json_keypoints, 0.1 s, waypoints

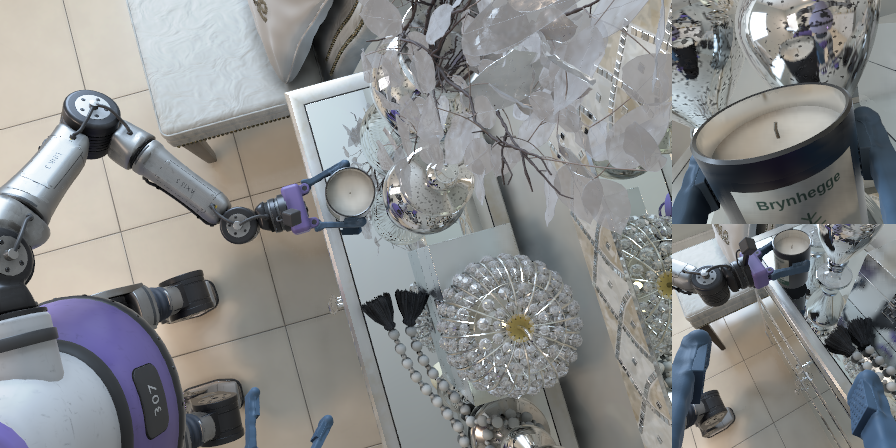R 398 -55 303, 34 67 -65, 76 -61 -23, 100. L 582 251 101, 100 1 -1, 1 -100 0, 93. Camera 516 115 1175, 2 8 -100, 96 -27 0
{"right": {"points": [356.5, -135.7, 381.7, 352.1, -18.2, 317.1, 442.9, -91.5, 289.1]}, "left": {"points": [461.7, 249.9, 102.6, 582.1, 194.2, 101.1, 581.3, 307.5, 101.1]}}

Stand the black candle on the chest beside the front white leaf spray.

{"right": {"points": [355.9, -135.9, 381.8, 351.6, -18.4, 317.2, 442.4, -91.7, 289.3]}, "left": {"points": [478.7, 289.6, 102.1, 599.6, 242.1, 101.1, 597.7, 341.8, 101.0]}}
